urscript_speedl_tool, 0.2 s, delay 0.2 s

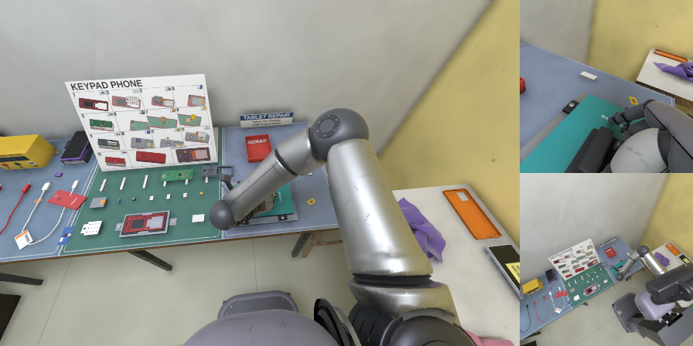R 4 581 311, -6 82 57, 99 0 10, 61, tips 13 -11 103, 13 89 104, 5 37 63, -8 34 55. Base. Camera 1441, 0 82 57, 100 0 0

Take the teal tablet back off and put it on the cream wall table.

speedl(in_tool([0.001, -0.001, 0.002, 0.00, 0.00, 0.00]), a=5)
rq_move(63)
set_thumb([0.000, 0.000, 0.000])
set_index([0.000, 0.000, 0.000])
set_middle([0.000, 0.000, 0.000])
set_ring([0.000, 0.000, 0.000])
set_base([0.000, 0.000, 0.00])
